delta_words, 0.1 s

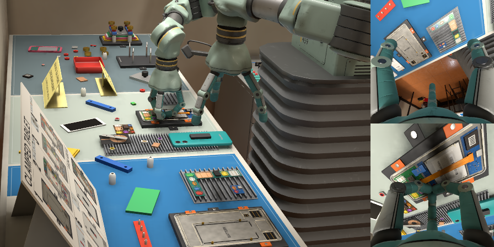R -23 678 1632, -1 100 0, 70 0 -72, 2, tips 0 -9 131, 7 5 131, -8 4 131. L 110 475 1203, 0 100 0, -22 0 97, 142, tips 0 82 147, 71 -41 147, -71 -41 147. Base. Camera 696, 2 39 92, 100 -6 0

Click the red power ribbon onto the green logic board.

R right 1 down 7 away 2 tipaway 0 close 2t500504498i495496497m506497496 L left 1 B500500500
